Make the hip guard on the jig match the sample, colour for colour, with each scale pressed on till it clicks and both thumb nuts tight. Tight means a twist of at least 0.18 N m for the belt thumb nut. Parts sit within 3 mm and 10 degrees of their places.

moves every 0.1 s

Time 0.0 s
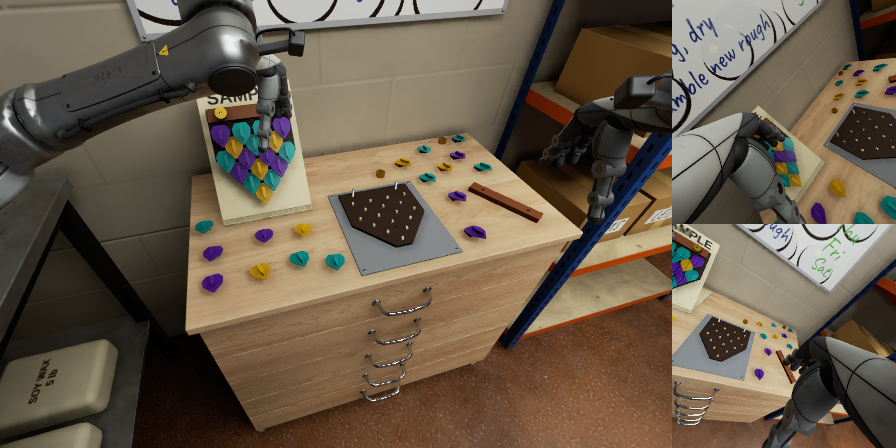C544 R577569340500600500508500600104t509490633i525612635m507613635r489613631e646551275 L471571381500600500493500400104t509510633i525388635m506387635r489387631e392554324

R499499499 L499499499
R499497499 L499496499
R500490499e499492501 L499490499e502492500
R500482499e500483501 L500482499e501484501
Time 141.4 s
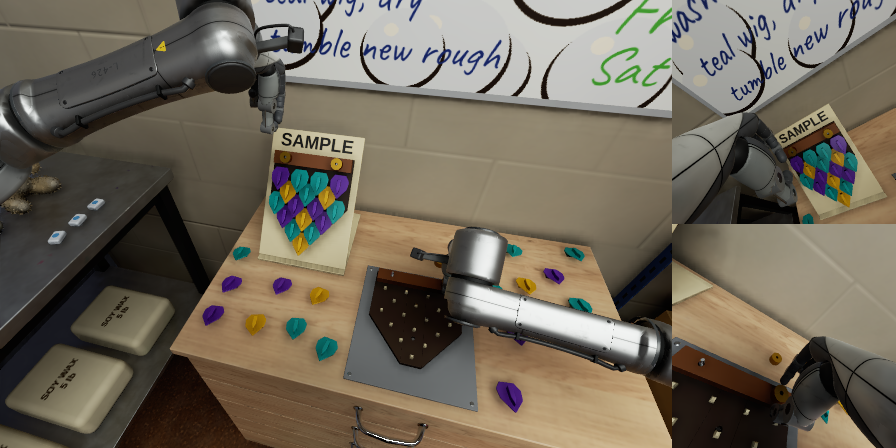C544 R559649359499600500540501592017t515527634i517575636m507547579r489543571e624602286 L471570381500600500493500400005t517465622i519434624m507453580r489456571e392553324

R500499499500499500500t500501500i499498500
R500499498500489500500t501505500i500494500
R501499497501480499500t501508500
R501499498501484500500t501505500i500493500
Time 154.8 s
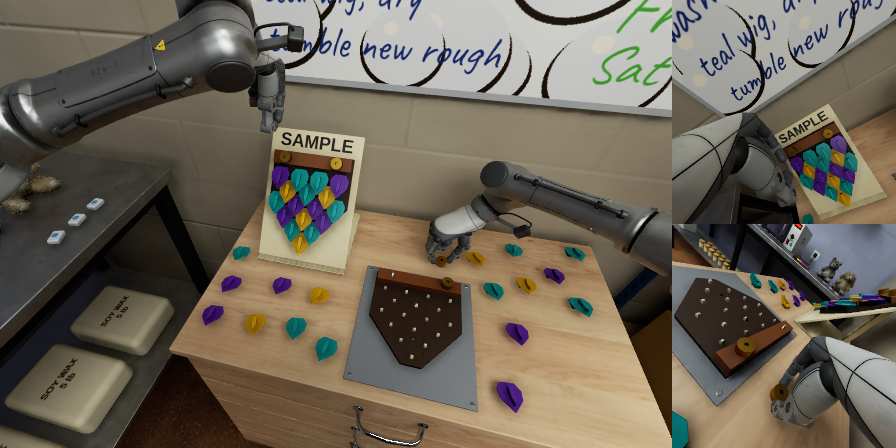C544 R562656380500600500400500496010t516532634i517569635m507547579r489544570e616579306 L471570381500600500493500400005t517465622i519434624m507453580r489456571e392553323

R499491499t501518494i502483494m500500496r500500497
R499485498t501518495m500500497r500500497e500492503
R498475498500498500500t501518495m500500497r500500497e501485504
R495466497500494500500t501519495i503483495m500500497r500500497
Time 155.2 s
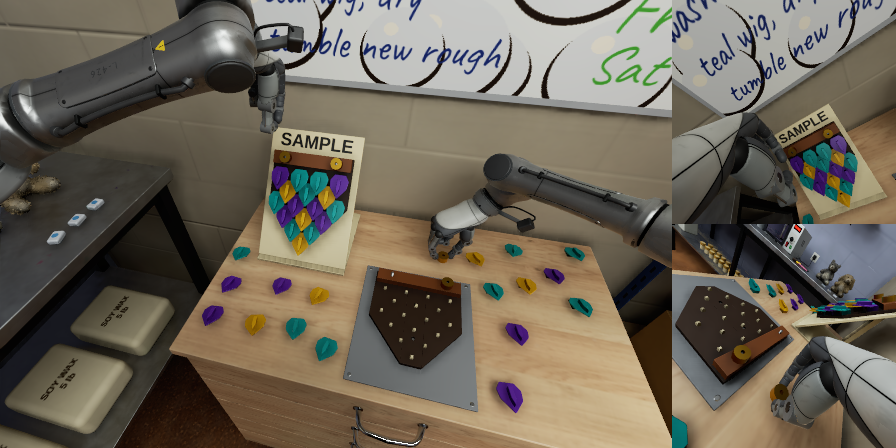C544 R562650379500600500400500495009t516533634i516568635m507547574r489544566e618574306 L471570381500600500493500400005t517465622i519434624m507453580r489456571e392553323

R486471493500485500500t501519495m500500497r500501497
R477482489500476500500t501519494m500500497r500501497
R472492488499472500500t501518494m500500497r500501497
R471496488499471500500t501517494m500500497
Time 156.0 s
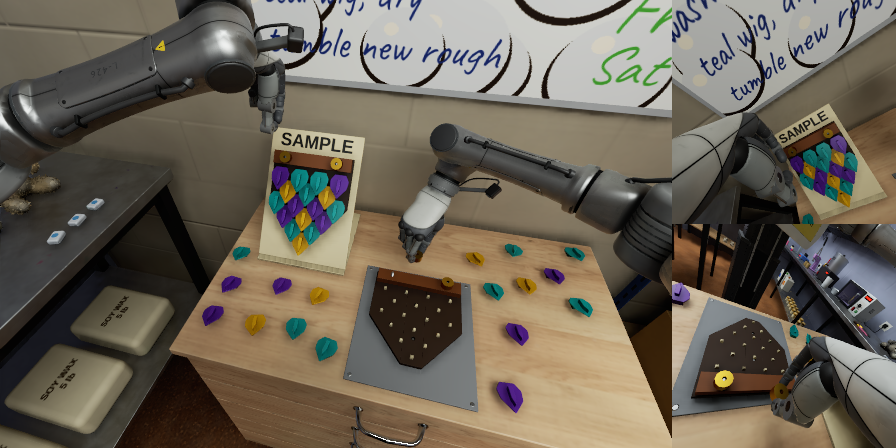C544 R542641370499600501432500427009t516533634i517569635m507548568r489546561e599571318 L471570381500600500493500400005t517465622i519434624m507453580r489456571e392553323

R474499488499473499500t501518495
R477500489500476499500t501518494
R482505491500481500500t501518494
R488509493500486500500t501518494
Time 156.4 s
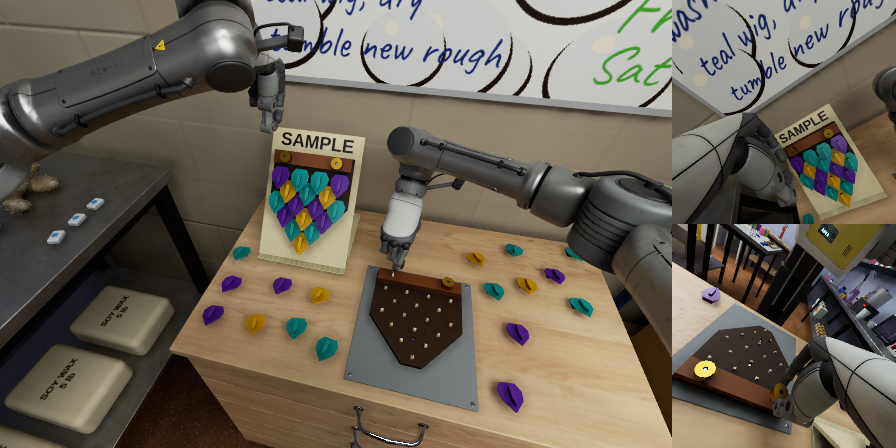C544 R532642366499600500462500407009t516533634i517569635m507549568r489546560e588573322 L471570381500600500493500400005t517465622i519434624m507453580r489456571e393553323

R494509496500493500500t501517494
R498508498500498500500t501517494
R501504498t501517495
Rt501517495
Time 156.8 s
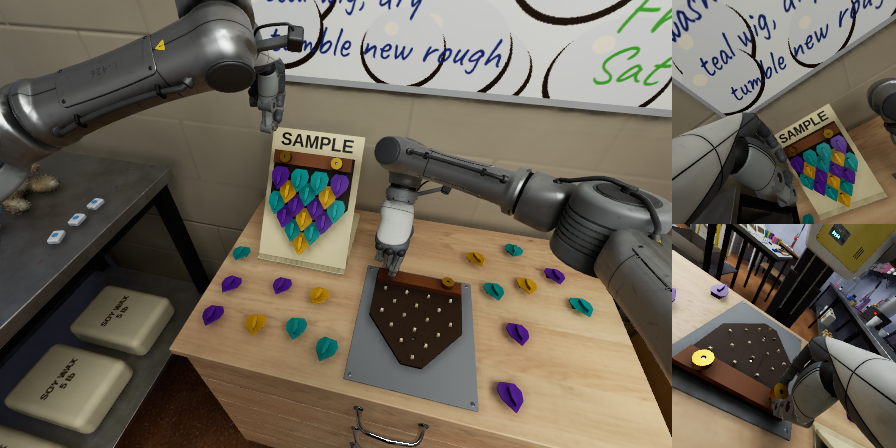C544 R530645365500600500468500405009t516533634i517569635m507549568r489546560e584575323 L471570381500600500493500400005t517465622i519434624m507453580r489456571e393553323

Rt501517495
Rt501518495
Rt501518495
Rt501518494
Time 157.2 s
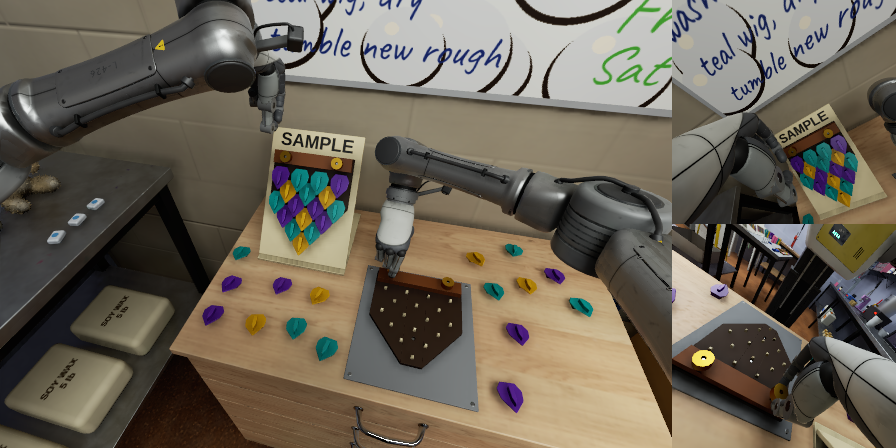C544 R530645365500600500468500405009t516533634i517569635m507549568r489546560e584575323 L471570381500600500493500400005t517465622i519434624m507453580r489456571e393553323

Rt501518494
Rt501518494
Rt501517494
Rt501517494
Rt501517494
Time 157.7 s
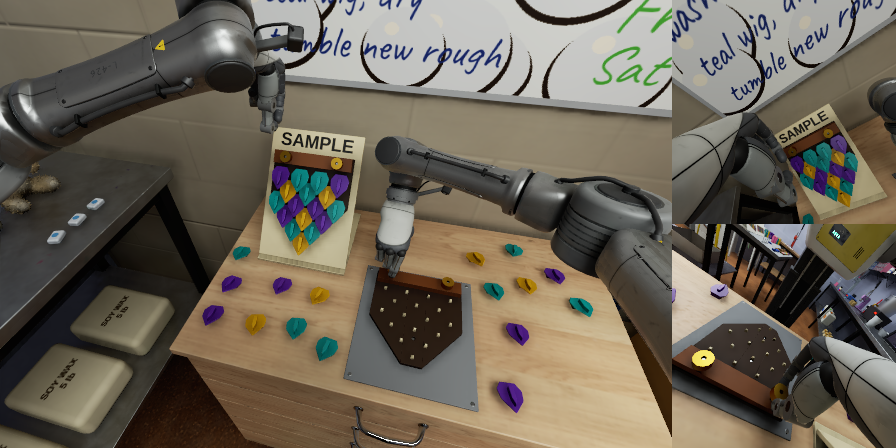C544 R530645365500600500468500405009t516533634i517569635m507549568r489546560e584575323 L471570381500600500493500400005t517465622i519434624m507453580r489456571e393553323

Rt501517495i502482494
Rt501517495
R502499498t501517495
Rt501518495i503482494
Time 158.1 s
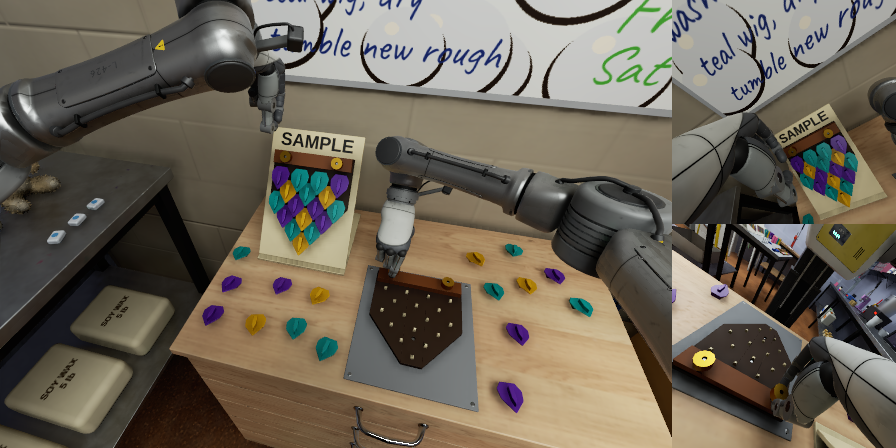C544 R531645365500600500468500405010t516533634i516569635m507549567r489546560e585575323 L471570381500600500493500400005t517465622i519434624m507453580r489456571e393553323

Rt501518495
R500499499t501518494
Rt501518494
R500500499500500499500t501518494
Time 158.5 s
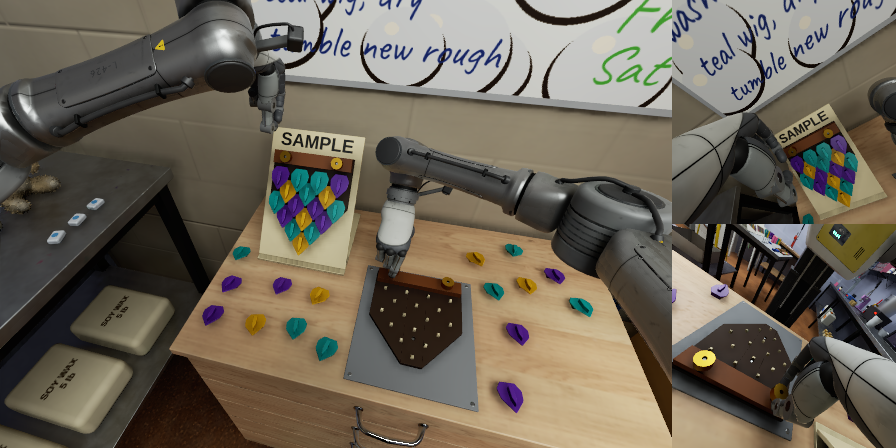C544 R531645365500600500468500405009t516533634i516569635m507549567r489546560e585575323 L471570381500600500493500400005t517465622i519434624m507453580r489456571e393553323

R500502500498500497500t501518494
R500503501t501518494
R500503500499500499500t501518494
R501503499t501517495
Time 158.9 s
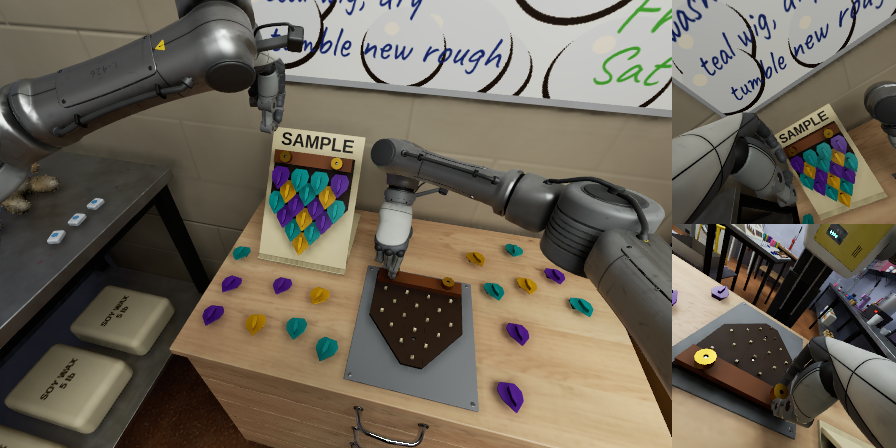C544 R531647365503600497468498405009t516533634i516569635m507549567r489546560e581576323 L471570381500600500493500400005t517465622i519434624m507453580r489456571e393553323

R501503498t501517495
R500503498t500518494
R500503499t500518494
Rt500518494
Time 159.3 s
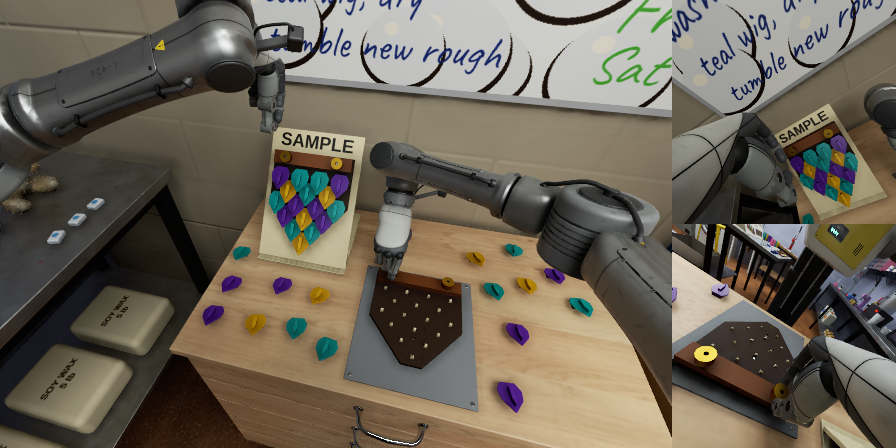C544 R530649366503600497468498405009t516533634i516569635m507549567r489546560e581577323 L471570381500600500493500400005t517465622i519434624m507453580r489456571e393553323

R501500498t500517495
Rt500517495
Rt500517495
Rt500518494
R501500499500504500500t500515495i503484495e498498501
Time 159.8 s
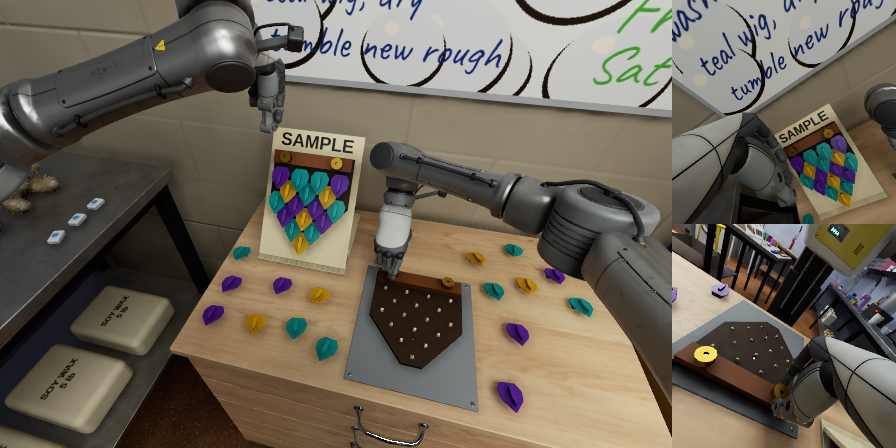C544 R530649365503600497467499406009t516533634i516569635m507549567r489546560e581577323 L471570381500600500493500400005t517465622i519434624m507453580r489456571e393553323

R501500499500511500500t500513496i503486496
R501501498500524500500t499512497i502487496
R502501499501540500500t499511497i501488496
R502501499501550500500t500511497i501489497e547504481
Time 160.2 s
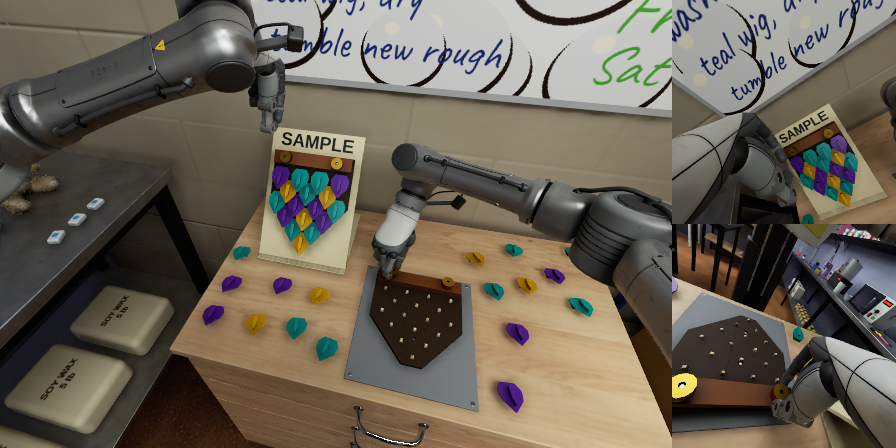C544 R530649366503600497429500429010t516533634i517569635m507549567r489546560e591577320 L471570381500600500493500400005t517465622i519434624m507453580r489456571e393553324

R502501499500553501500t499511497
R502501499500553501500t499511497i501490497
R502501499501553501500t499510497e545496474
R501501499501551501500t499510497
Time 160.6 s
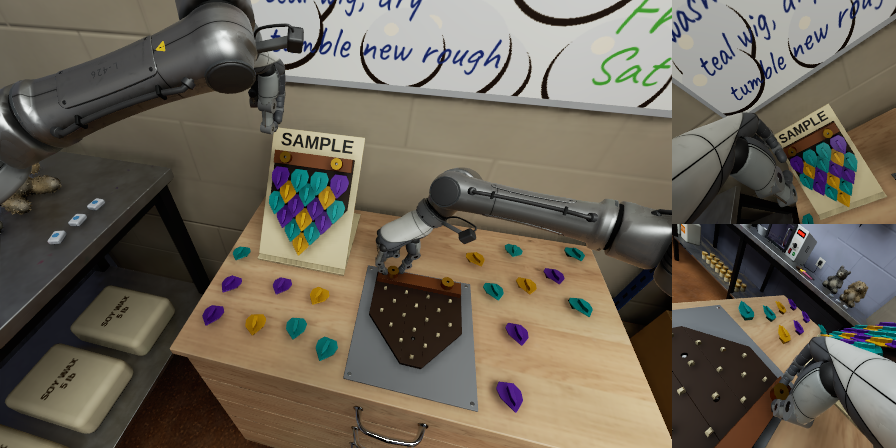C544 R531649366501600496400501502010t516533634i517569635m507549567r489546560e611576311 L471570381500600500493500400005t517465622i519434624m507453580r489456571e392553324

R501501499501547501500t499510497e528502478
R501502498501543501500t499510498
R500502498502543501500t499510498e513533476
R499501498502545501500t499510498
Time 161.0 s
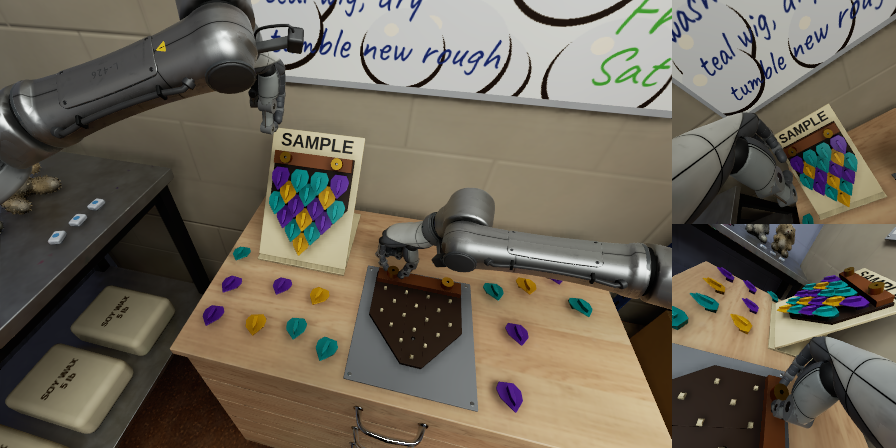C544 R531649366498600497423501564010t516532634i517569635m507549567r489546560e621581301 L471570381500600500493500400005t517465622i519434624m507453580r489456571e392553324

R500501498502548501500t499510497i501491498
R500502499501551501500t499511497
R499502500501553500500t499510497
R499501500501554499500t499510498
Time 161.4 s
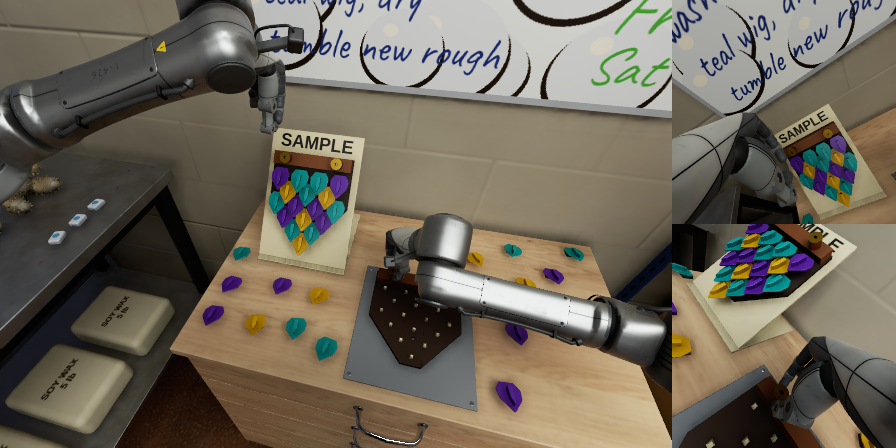C544 R530649366495600500489500599011t515531634i517568635m507549567r489546560e614603295 L471570381500600500493500400005t517465622i519434624m507453580r489456571e392553324

R499501500501553498500t499511497e453534509
R499501499501552498500t499512497i501493498
R499501499501537498500t500512497
R499501499501516498500t500512497
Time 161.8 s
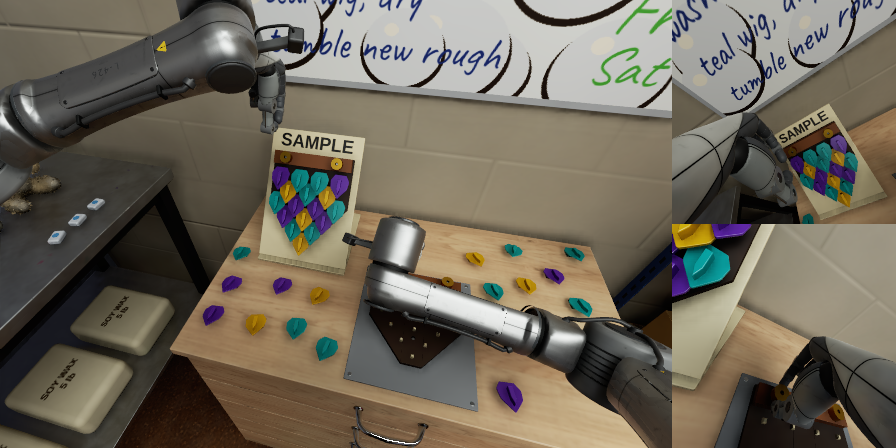C544 R531649366497600503549499587011t515532634i517568635m507549567r489546560e596615297 L471570381500600500493500400005t517465622i519434624m507453580r489456571e393553324

R500501499500504499500t500512497
Rt499511497
R501499499500500500500t499511497i501492498
Rt499511497
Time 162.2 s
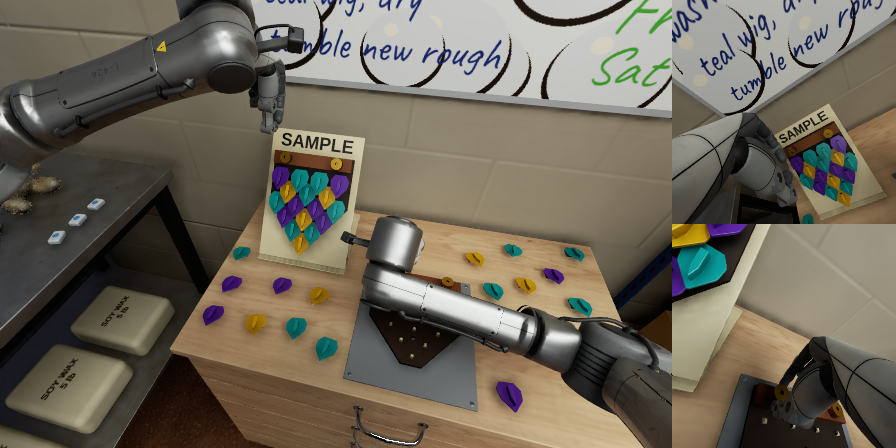C544 R531649366497600503550499586011t515532634i517568635m507549567r489546560e595616298 L471570381500600500493500400005t517465622i519434624m507453580r489456571e393553324

Rt499511497
Rt499511497
Rt499511497
R500499499t499511497
Rt499511497
Rt499511497
Rt499511497
R501500499500499500500t500507499i501495499
R500501500500498500500t500501500i500499500
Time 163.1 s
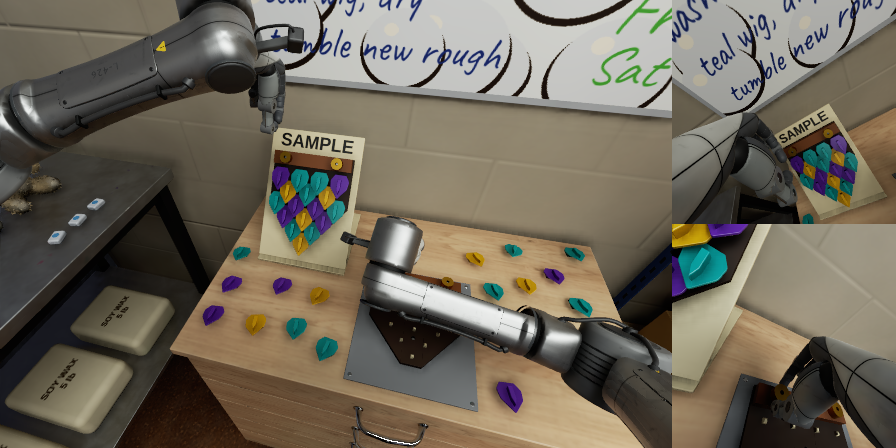C544 R531649366497600503550499587011t515532634i517569635m507549567r489546560e595616297 L471570381500600500493500400005t517465622i519434624m507453580r489456571e393553324

R500501500500496499500t500499500i500501500
R500500500500492500500
R501500500500483500500t500499500i500501500
R501499499500466500500i500501500
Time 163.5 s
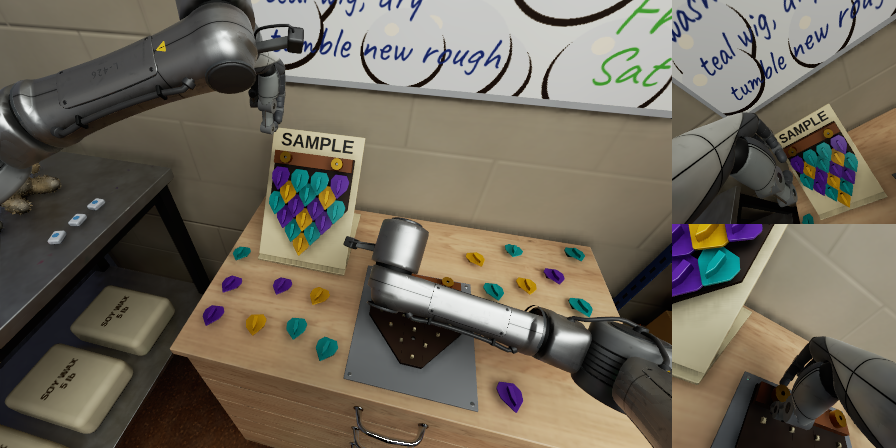C544 R531650366498600502537499593014t515529634i516570635m507549567r489546560e599614297 L471570381500600500493500400005t517465622i519434624m507453580r489456571e393553324

R501498499500452501500t500499500i500502500e547471492
R501497499500447502500t500499499
R501497499500447502500
R501497499500447502500e530452506
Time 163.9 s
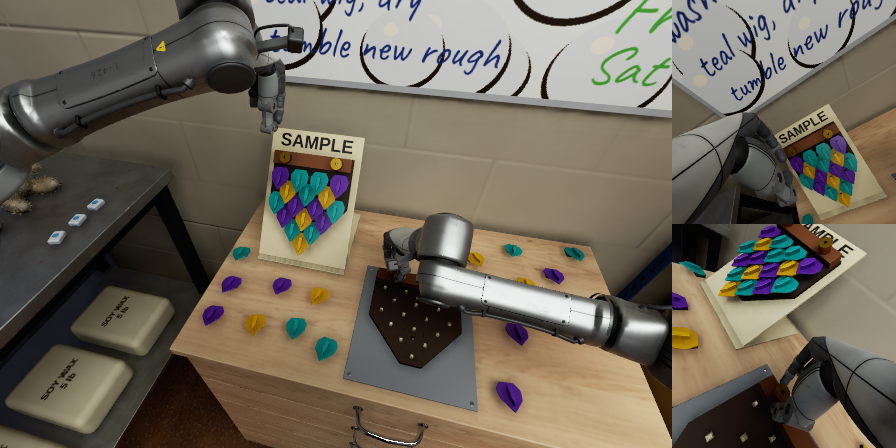C544 R530650366498600499462500593016t515528634i516572635m507549567r489546560e616600295 L471570381500600500493500400005t517465622i519434624m507453580r489456571e392553324

R501497499500448502500t500499500i500501500m500499505r500498504
R501497499499453502500m500499506r500497507
R501497500499457502500t500499501i500502501m500500506r500497507
R501497501500459501500m500500502r500499506e485468524
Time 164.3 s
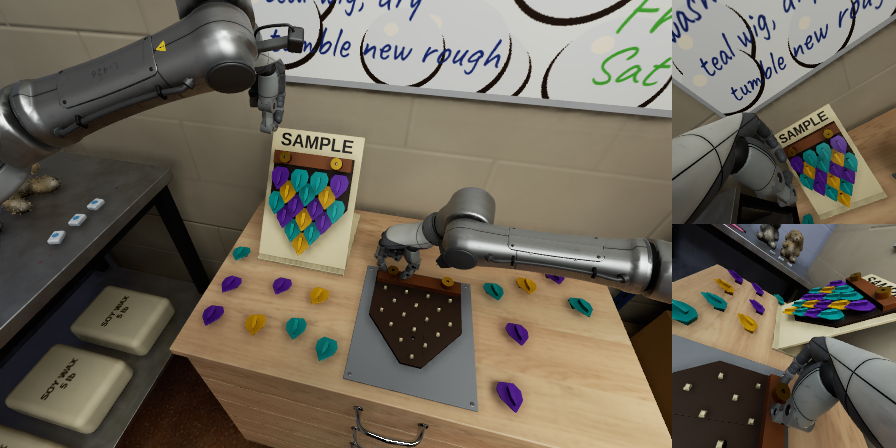C544 R531650365499600497410500544017t515527634i517573635m507548573r489543566e620577303 L471570381500600500493500400005t517465622i519434624m507453580r489456571e392553324

R500497500500458501500i500501500m500498505r500500505
R499497499499456501500m500499506
R498497498498451501500m500499504
R497497498498448500500m500500502
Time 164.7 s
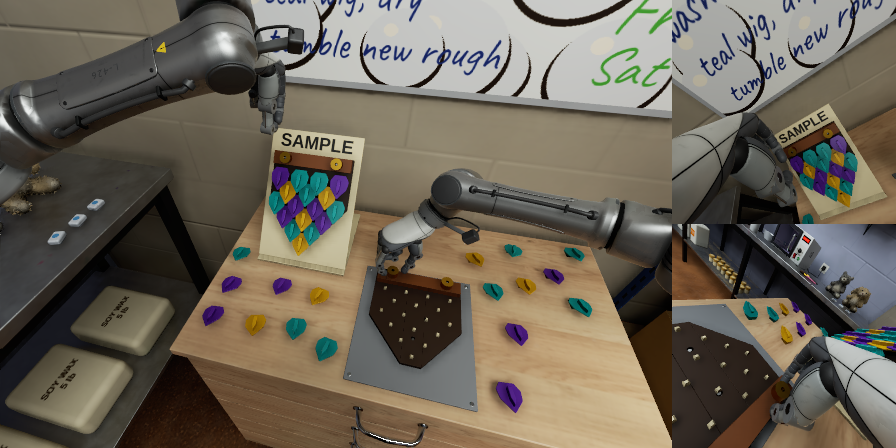C544 R531650366500600497403499478017t515527634i517575635m507546579r489543571e609576312 L471570381500600500493500400005t517465622i519434624m507453580r489456571e392553324

R497498498499447500500m500501501
R498499498499446500500e440499527
R499500498499447499500
R499499498499455498500m499500501
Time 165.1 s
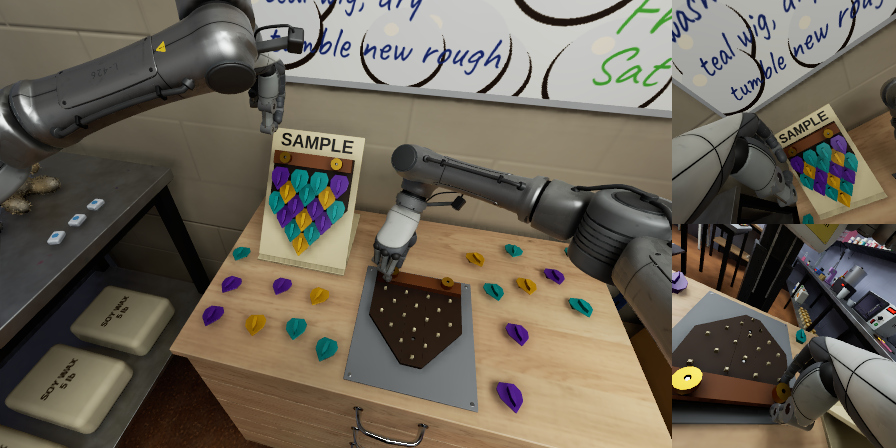C544 R531650365501600498449498414018t515527634i517575635m507547579r489543571e587576322 L471570381500600500493500400005t517465622i519434624m507453580r489456571e393553323

R499498498499476498500
R500498499500493499500
hold
hold
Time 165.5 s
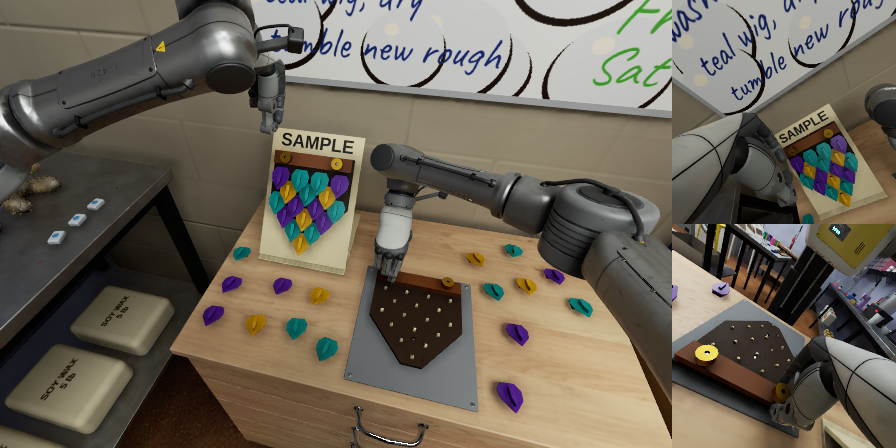C544 R531650366502600498468498405017t515527634i517575635m506547580r489543571e580576323 L471570381500600500493500400005t517465622i519434624m507453580r489456571e393553323

hold
R500499498
hold
hold
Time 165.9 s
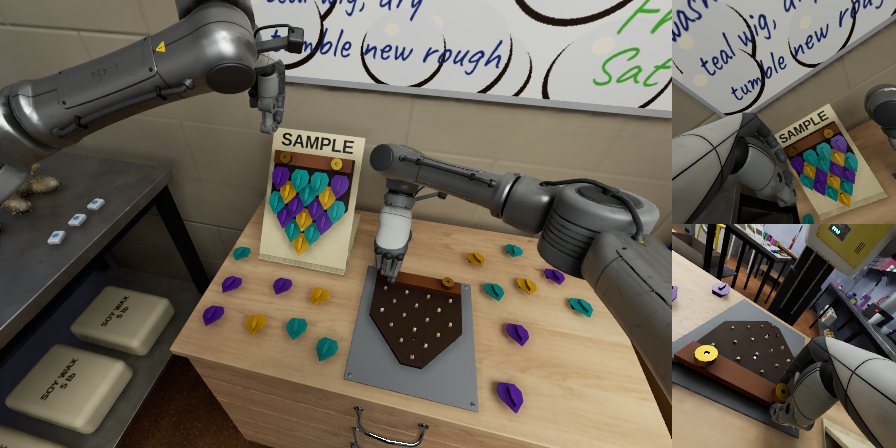C544 R531650365503600498468499405017t515527634i517575635m506547580r489543571e581576323 L471570381500600500493500400005t517465622i519434624m507453580r489456571e393553323

R501498499502500501500t500502500
R501497499503501503500t501505500i500496500
R501498499502502502500t501505500
R501499498501503501500t501505500i500496500
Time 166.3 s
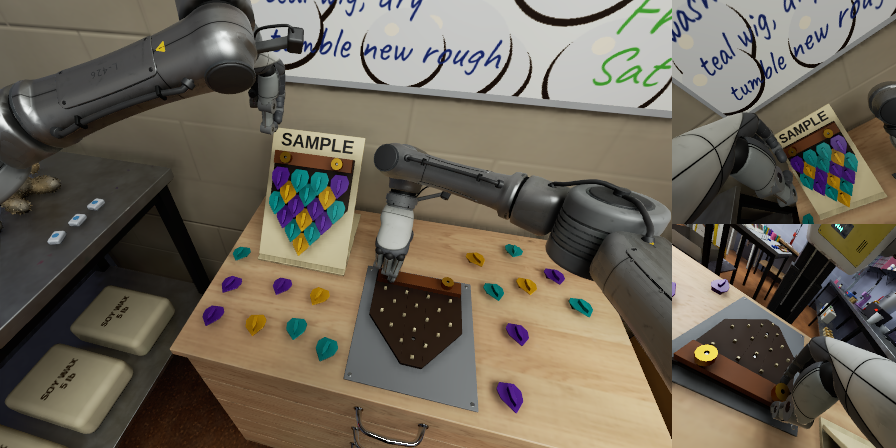C544 R531649366500600500467500406012t515531634i517572635m506547580r489543571e583576323 L471570381500600500493500400005t517465622i519434624m507453580r489456571e392553323

R500499499500504500500t500501500i499500500
R500499499500507500500t500504499i500496499m500500499
R500499499500525500500t501508498i501492498m500500497r500500497e519499494
R500499498500544500500t501510497i502489497m500500496
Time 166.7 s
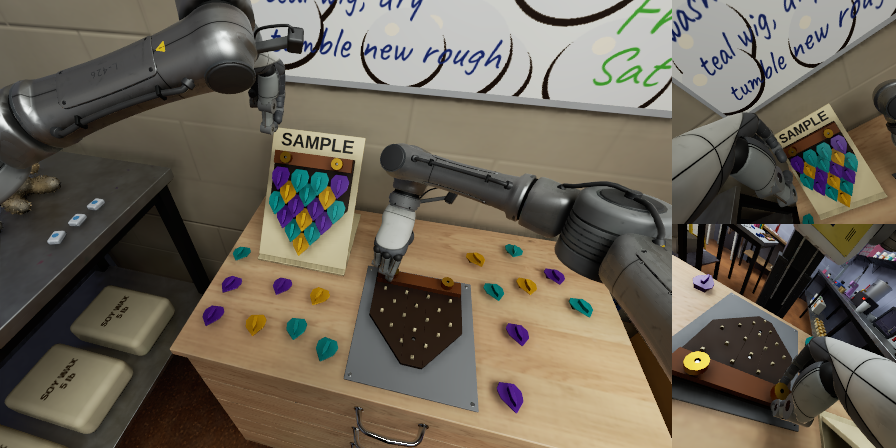C544 R531649366501600500449501414010t516533634i517571635m506547579r489543570e588576321 L471570381500600500493500400005t517465622i519434624m507453580r489456571e393553323

R501499498501552501500t500510497i501490497r500500497
R502499499501554501500t501511497i501490498m500500497r500500497e549500476
R502499499501554501500t501511497m500500497r500500497
R501499499501553501500t501510497m500500497r500500497
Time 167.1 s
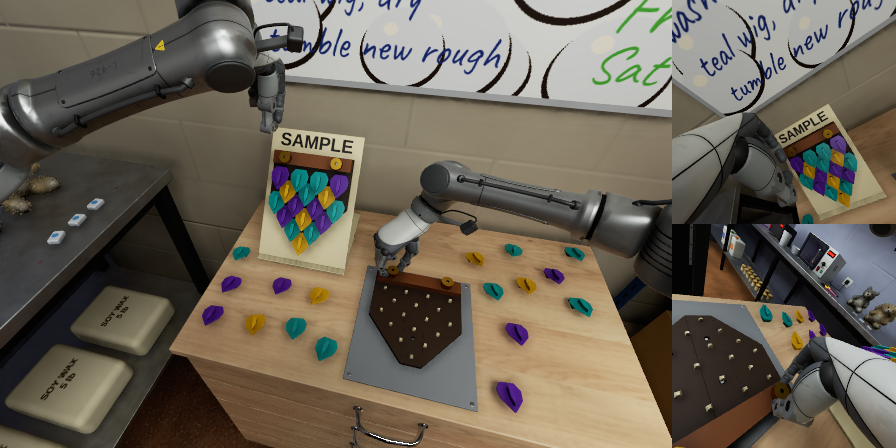C544 R530649366502600500403502477009t516533634i517570635m506547575r489544566e609575312 L471570381500600500493500400005t517465622i519434624m507453580r489456571e392553324

R501500499501550501500t501510497m500500497r500501497
R500500499501546502500t501510497m500500497r500501497e523507480
R499500499501544502500e516527478
R499500498501545501500t501511497m500500497r500501498
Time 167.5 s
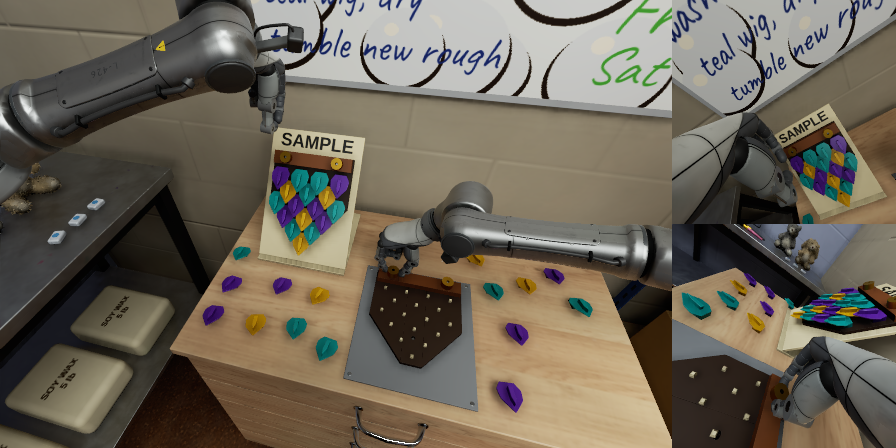C544 R531649366501600498412502547009t516532634i517569635m507547571r489545563e620578303 L471570381500600500493500400005t517465622i519434624m507453580r489456571e392553324

R499500499502547500500
R499500499502551500500
R499500499502553500500t501511497i500492497m500501498r500501499
R499500500501554499500
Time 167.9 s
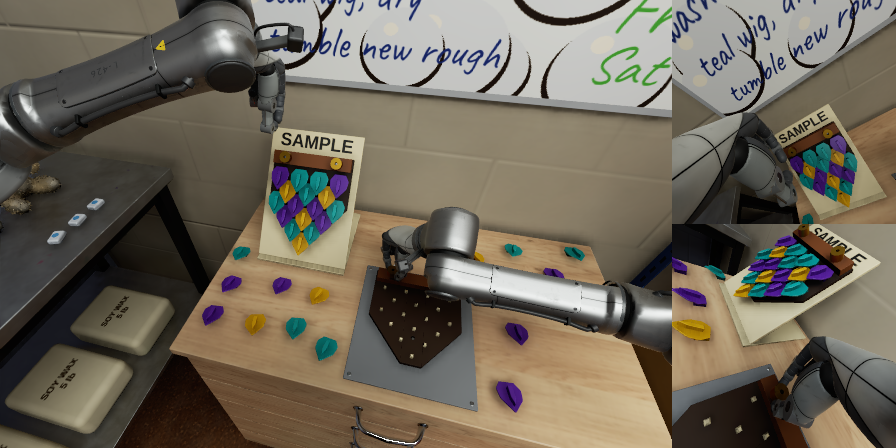C544 R530649366499600499468501595010t516532634i517569635m507547569r489546561e616598297 L471570381500600500493500400005t517465622i519434624m507453580r489456571e392553324

R499500500501554498500
R499500501501554498500e449529512
R499499500501548498500
R499499500501527498500
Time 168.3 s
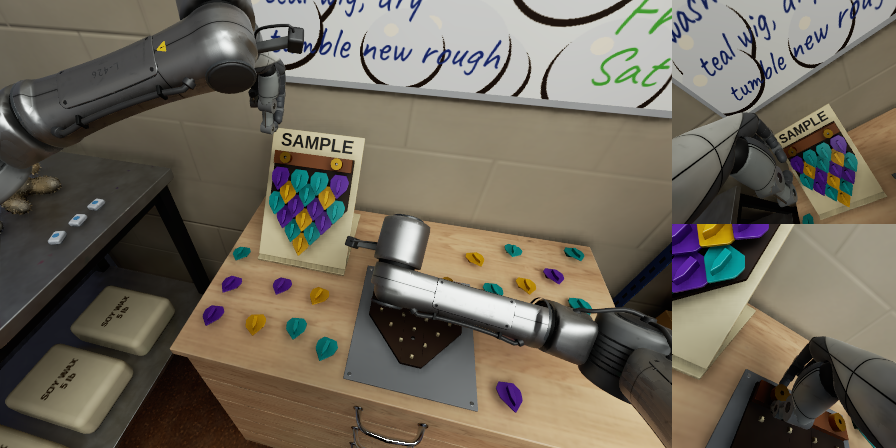C544 R531650366498600499544501590011t515531634i517568634m507548567r489546561e597612299 L471570381500600500493500400005t517465622i519434624m507453580r489456571e393553324

R500499500500509498500t502514497i501494499m500501500
Rt502512497
hold
R501499499500500500500
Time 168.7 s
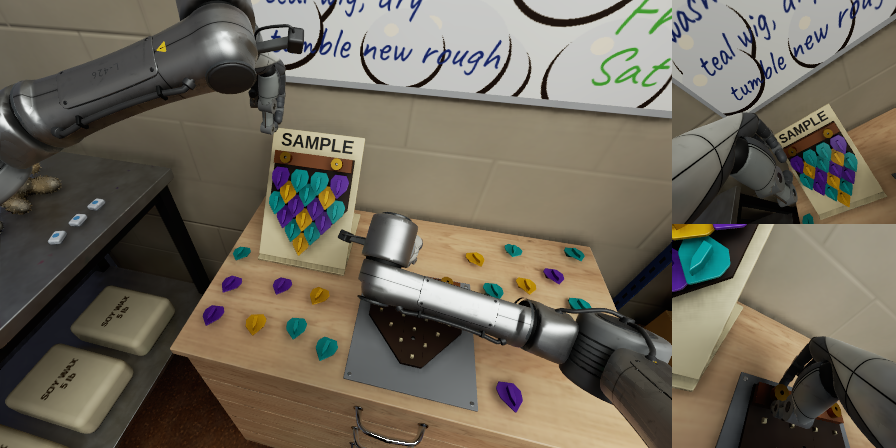C544 R531650366500600499551501586011t515531634i517568635m507549567r489546561e594613300 L471570381500600500493500400005t517465622i519434624m507453580r489456571e393553324

hold
Rt502513497i501493498
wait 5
R500499500500498500500t502510497i501494498
R500499501501495499500t500504499i500497499
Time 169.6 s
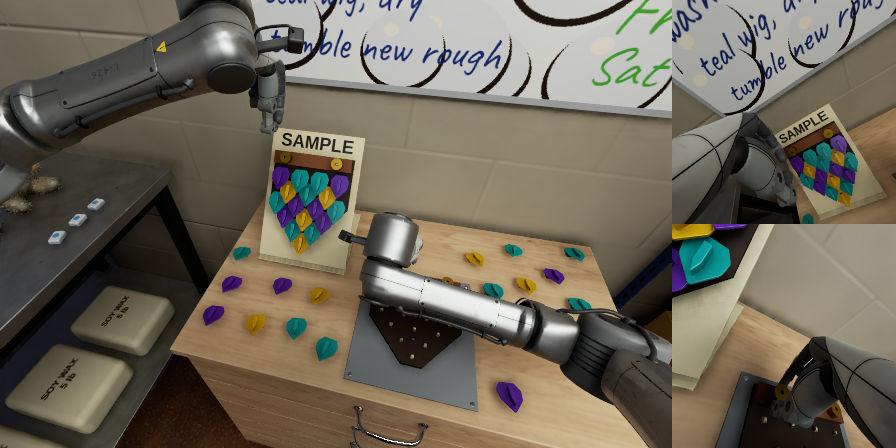C544 R531650366499600499550501587011t515532634i517569635m507549567r489546561e594613300 L471570381500600500493500400005t517465622i519434624m507453580r489456571e393553324

R500499501501492499500t500499500i500501500
R500498501500487500500
R500498500500471500500
R501498499500456500500t500501500i500501500e543475493
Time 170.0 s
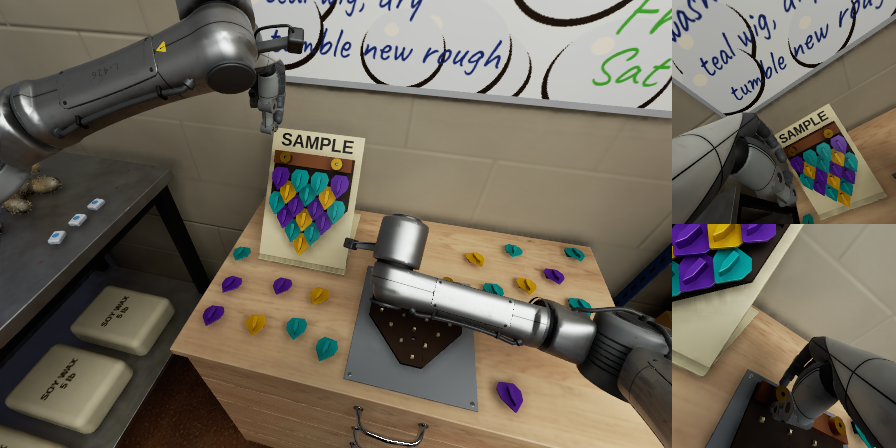C544 R530649366501600499526500597014t515529634i517569635m507549567r489546561e601610299 L471570381500600500493500400005t517465622i519434624m507453580r489456571e393553324

R502498499500449501500t500499499i500503500
R502497499500446502500i500502500
R501498498500446502500e533457500
R501498499500447502500
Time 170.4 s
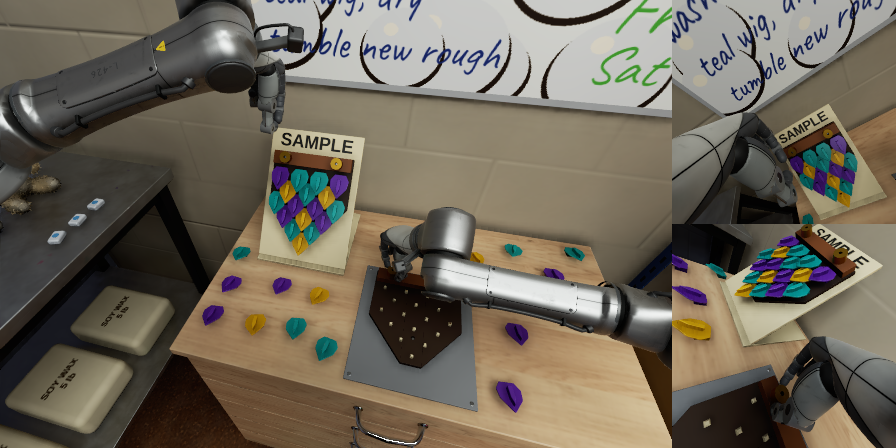C544 R530649366502600500449501586016t515528634i517572635m507549567r489546561e618594298 L471570381500600500493500400005t517465622i519434624m507453580r489456571e392553324

R501498499499451502500t500499500i500501500m500499505r500499504
R501497500499454501500t500499501m500498508r500499506
R502497501500457501500i500502501m500498508r500499506e489462523
R502497500500458501500m500499506r500499506
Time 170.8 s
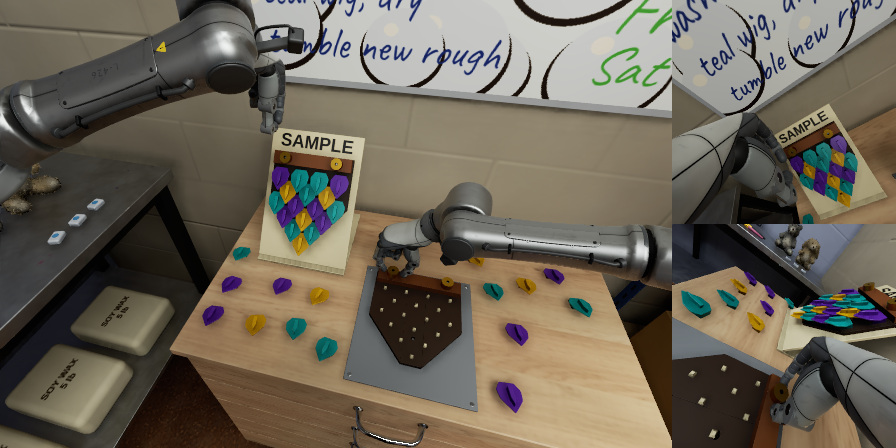C544 R531650366502600500405502532017t515527634i517573635m507547575r489545566e619574305 L471570381500600500493500400005t517465622i519434624m507453580r489456571e392553324

R500497499499457501500i499501500m500500505r500498505
R498497499499452501500m500500502
R498498498499448501500m500500502
R498498498499447500500
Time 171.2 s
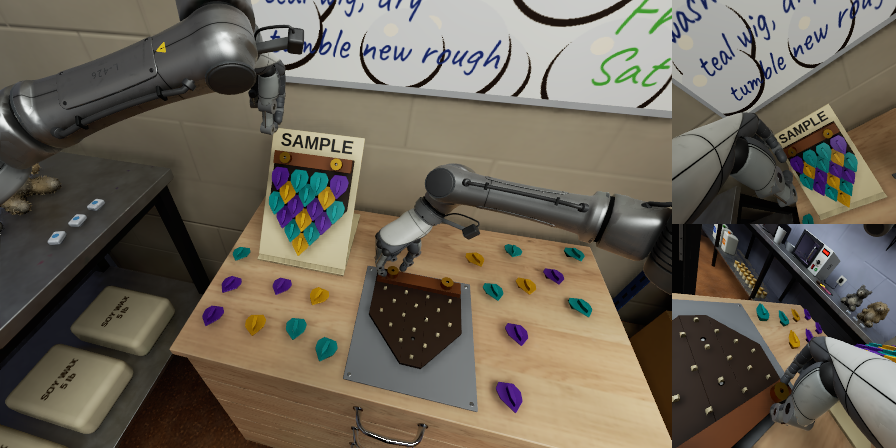C544 R531649366500600501407501462017t515527634i516574635m507546578r489543571e606575314 L471571381500600500493500400005t517465622i519434624m507453580r489456571e392553324

R499499499499446499500m500501502e443501528
R499500499499446499500m500501501
R500500498499452499500
R500499498499471499500
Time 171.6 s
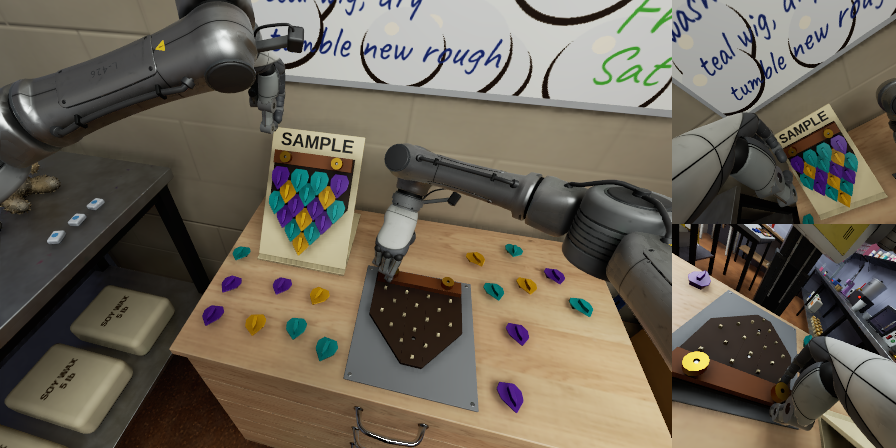C544 R531650366499600501460500408018t515527634i516575635m507547580r489543571e586575322 L471570381500600500493500400005t517465622i519434624m507453580r489456571e393553323

hold
hold
hold
hold
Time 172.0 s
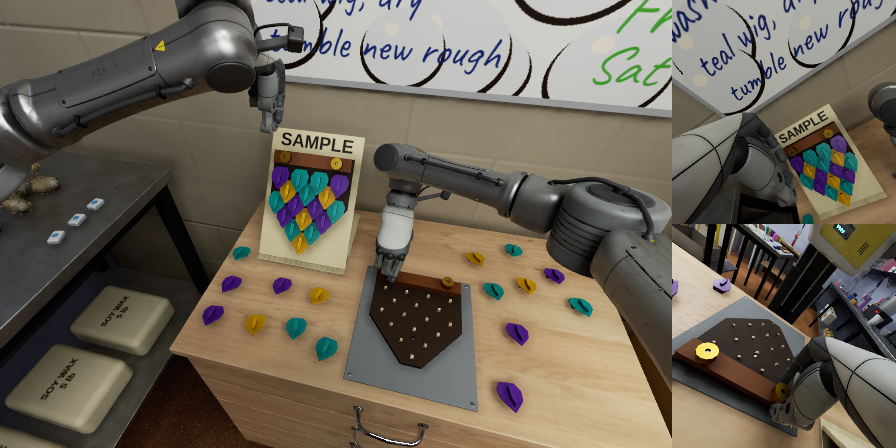C544 R531649366499600500468500405018t515527634i516575635m507547580r489543571e583575323 L471570381500600500493500400005t517465622i519434624m507453580r489456571e392553323

hold
hold
hold
Rt500503500i500499500
R500498499500501499500t501506500i500496500
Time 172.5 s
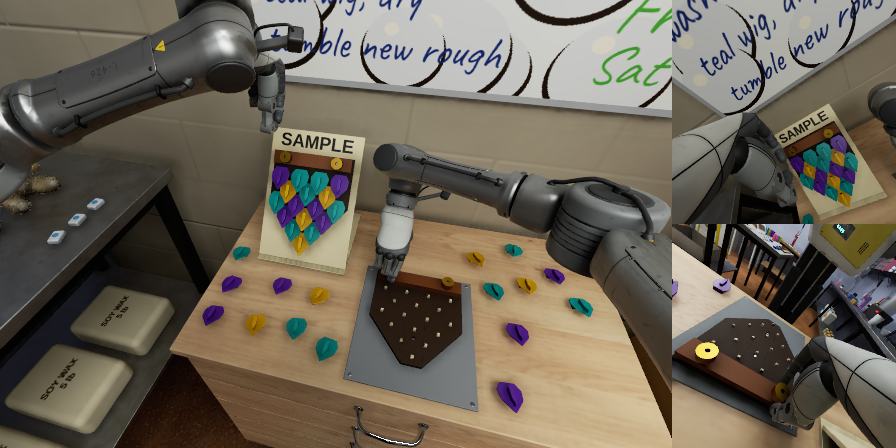C544 R531649366500600500468500405016t515528634i516574635m507547580r489543571e583575323 L471570381500600500493500400005t517465622i519434624m507453580r489456571e393553323

R500498499500502499500
R501499498500503500500t501504500i500495500
R501499498500504501500t500501500i500499500
R501499499500508500500t500505499i500496499e503499498
